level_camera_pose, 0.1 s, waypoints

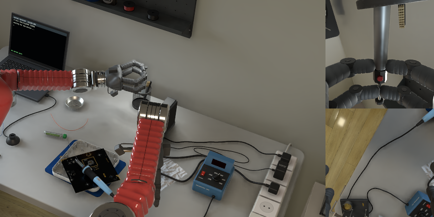R 55 1115 983, 0 100 0, -13 0 99, 126, tips 18 -74 147, 18 74 147, -18 74 147, -18 -74 147. L 49 1189 1548, 99 -10 12, -13 -14 98, 9, tips 18 13 130, 18 -12 130, -18 -7 131, -18 8 130. Camera 1351, 6 65 75, 100 -9 0
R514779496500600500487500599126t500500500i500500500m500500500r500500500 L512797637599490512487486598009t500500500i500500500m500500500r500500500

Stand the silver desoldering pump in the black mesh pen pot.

L512806637599492512487486598000t500491495i500515491m500516489r500484490
